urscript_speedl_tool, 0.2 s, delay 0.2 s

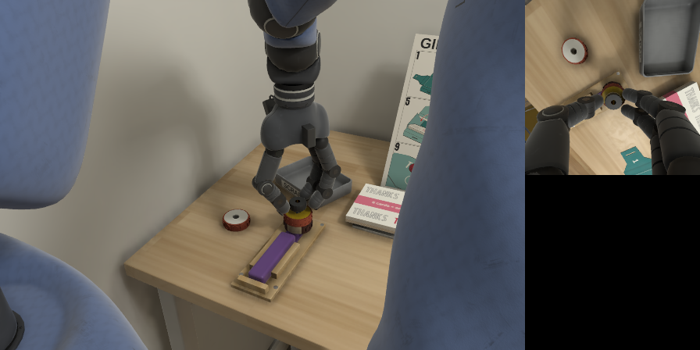R 30 478 680, 0 100 0, 90 0 44, 30, tips 0 -27 176, 15 26 178, -15 26 178. Camera 553, -3 53 85, 100 6 0

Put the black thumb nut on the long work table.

speedl(in_tool([0.002, -0.001, -0.003, -0.02, -0.03, 1.94]), a=5)
rq_move(199)
set_thumb([0.000, 0.000, 0.000])
set_index([0.000, 0.000, 0.000])
set_middle([0.000, 0.000, 0.000])
